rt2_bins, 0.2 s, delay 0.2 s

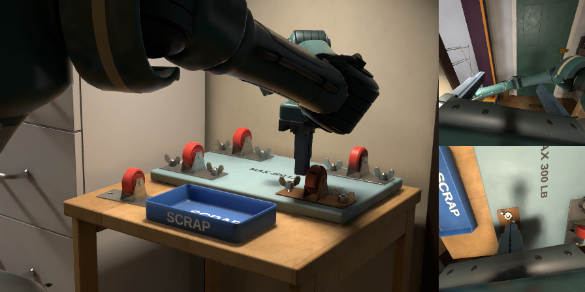R 576 -314 73, 0 1 -100, 96 -28 0, 1. L 400 -86 471, -26 -96 -7, -93 27 -26, 110. Base. Camera -588 -463 398, 94 24 -24, 25 -97 1

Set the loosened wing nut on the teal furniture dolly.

0 128 132 122 129 127 180 199 128 128 128 128 128 128 0 128 128 128
